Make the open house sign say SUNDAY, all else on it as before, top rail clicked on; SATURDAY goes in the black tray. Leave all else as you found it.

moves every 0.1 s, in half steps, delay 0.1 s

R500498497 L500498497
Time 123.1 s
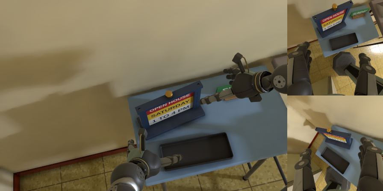C562 R535710365438571532566526570126t500425645i523574647m500574647r477574647e647681357 L482714313518585549597492478126t500576645i523426647m500426647r477426647e417664226

R500496497 L501496499
R501488499e499490501 L501488499e500490503
R501476499e500478500 L501476499e499478501
R501466496e500466500 L500466497e500468500
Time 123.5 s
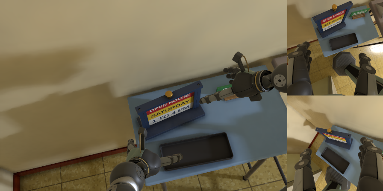C562 R535709365438571532566526570126t500425645i523574647m500574647r477574647e647680357 L482712313518585549597492478126t500576645i523426647m500426647r477426647e417663226

R501456496e499462501 L501458496e500462500
R500448497e495458503 L501448496e501456501
R500450497e496456502 L501448499e500456503
R501456499e499458501 L501456499e500460503
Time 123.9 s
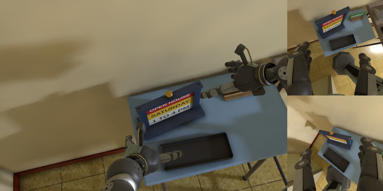C562 R535699365438571532566526570126t500425645i523574647m500574647r477574647e647671357 L482702313518585549597492478126t500576645i523426647m500426647r477426647e417655226

R501460499e499462501 L500462497e499462501
R501458499e499460501 L500460497e499460501
R500456497e499458501 L500458497e499458501
R501458496e499458501 L503458497e499458501
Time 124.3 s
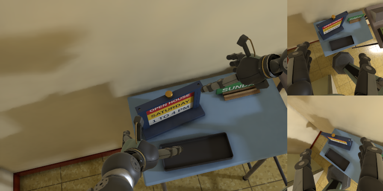C562 R535690365438571532566526570126t500425645i523574647m500574647r477574647e646662357 L482694313518585549597492478126t500576645i523426647m500426647r477426647e417645226

R501456496e500458500 L501456499e500458503
R501456499e499458501 L501454499e501458501
R501460499e499462501 L500460497e500462500
R500460497e499462501 L500460497e499462501
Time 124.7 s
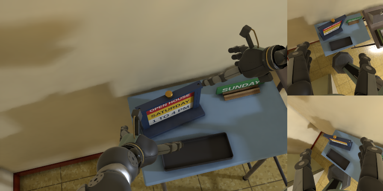C562 R535680365438571532566526570126t500425645i523574647m500574647r477574647e647653357 L482684313518585549597492478126t500576645i523426647m500426647r477426647e417636226

R500458497e499460501 L501460496e499462501
R500456497e499460501 L503458497e500460503
R503458497e499462501 L501460499e500462503
R503460497e499462501 L500460497e499462501
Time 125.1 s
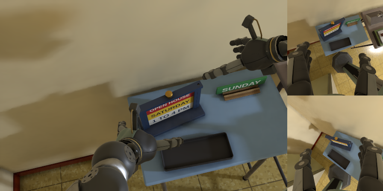C562 R535671365438571532566526570126t500425645i523574647m500574647r477574647e646644357 L482676313518585549597492478126t500576645i523426647m500426647r477426647e417627226

R500460497e499460501 L500458497e499460501
R500460497e499458501 L500458497e499458501
R500464497e500460500 L503464497e499460501
R501472499e503468500 L503474497e499468501
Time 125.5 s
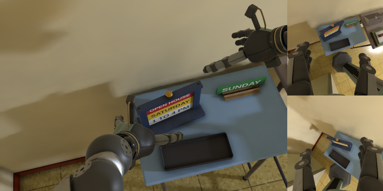C562 R535663365438571532566526570126t500425645i523574647m500574647r477574647e646635357 L482667313518585549597492478126t500576645i523426647m500426647r477426647e417618226

R503484497e500484500 L500486497e499484501
hold
R500498497
hold
